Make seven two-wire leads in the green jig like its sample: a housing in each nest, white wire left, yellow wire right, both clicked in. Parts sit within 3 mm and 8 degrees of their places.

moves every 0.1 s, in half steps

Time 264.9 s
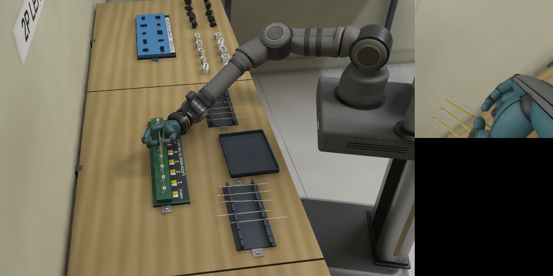C539 R472685471515486402401503484003t514528590i515551592m505537562e550660560

Rt500503500i500495500
Rt500502500i500495500
Rt500502500i501495500
R502498500500500502500t500503500i501496500
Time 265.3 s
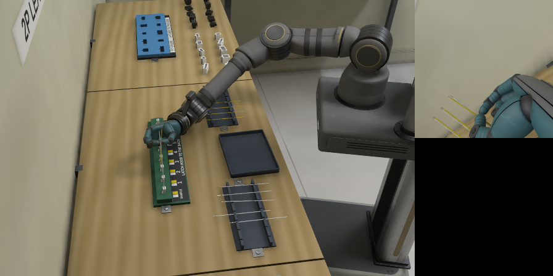C539 R472685471515486402401503484000t515531591i516545592m505537562e550660560

Rt500504500
Rt500504500
Rt500500499i500498499
Rt500502499i500496498m500500499
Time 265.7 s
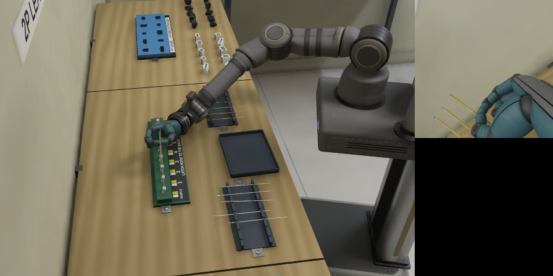C539 R472685471515486402401503484000t515534591i516543592m505537562e550661560

R500500502t500502498i500495497m500500498
Rt501505497i501495497m501500497
hold
Rm500500497
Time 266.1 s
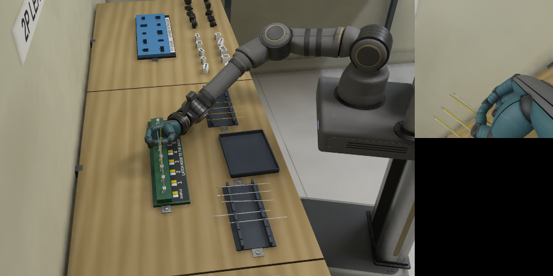C539 R472685471515486402401502484000t515534590i516542592m506537559e550661560

hold
Rm500500497
hold
Rt501506497i501494496m500500498
R500502500t501510495i501491494m500500498
R500506500t502512493i502489492
